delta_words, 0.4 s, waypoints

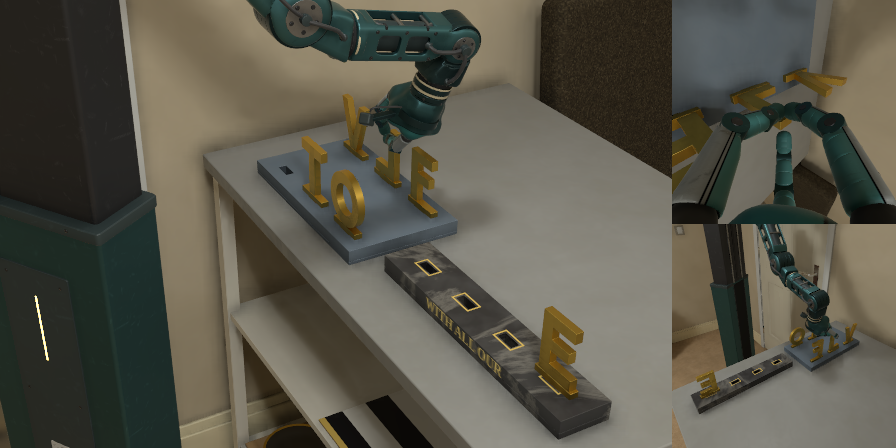R 83 764 1580, -31 68 66, 18 -64 75, 15, tips 0 -7 154, 7 4 154, -28 16 153. Base. Camera 895, 0 51 86, 100 1 0

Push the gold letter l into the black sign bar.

R down 16 away 7 tipaway 0 close 15t500503499i497498499m508495500 B500500500
